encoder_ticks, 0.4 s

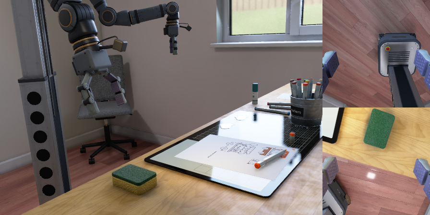R joints -51 78 67 107 -21 -8, 257 -706 932, 26 -20 -94, -48 -88 5, 106. L joints 22 0 78 0 -99 0, 532 216 979, 0 0 -100, 0 -100 0, 106. Torso joints 929. Camera 327 -1429 1109, 7 97 -24, 99 -9 -6
1468,2936,2808,3260,1812,1953,106,2294,2049,2931,2049,919,2048,106,929

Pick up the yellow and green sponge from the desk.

1475,2913,2841,2855,1914,2508,106,2294,2049,2931,2049,919,2048,106,929
